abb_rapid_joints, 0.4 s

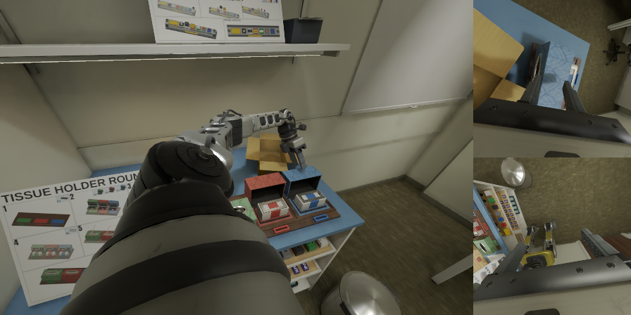R joints 159 43 -122 98 -41 105 -133, 338 -221 518, 0 0 -100, 0 -100 0, 110. L joints 56 65 -57 47 -71 76 -26, 489 524 136, 29 -41 -86, -4 -91 42, 44. Torso joints 455. Base. Head 72 35. Camera 67 83 564, 26 77 -58, 95 -31 0
T_ROB_R: MoveAbsJ [159.0,43.0,-121.7,97.8,-41.5,104.9,-132.8], vmax, fine, tool0;
T_ROB_R: g_MoveTo 110.0;
T_ROB_L: MoveAbsJ [56.0,65.3,-56.7,46.6,-70.7,76.5,-26.3], vmax, fine, tool0;
T_ROB_L: g_MoveTo 44.0;
Set_torso [454.6];
Set_base [0.0,0.0,0.0];
Set_head [71.7,35.5];

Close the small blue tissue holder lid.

T_ROB_R: MoveAbsJ [159.0,43.1,-121.7,97.9,-41.5,104.9,-132.8], vmax, fine, tool0;
T_ROB_L: MoveAbsJ [55.2,68.4,-62.5,56.7,-72.1,68.2,-20.1], vmax, fine, tool0;
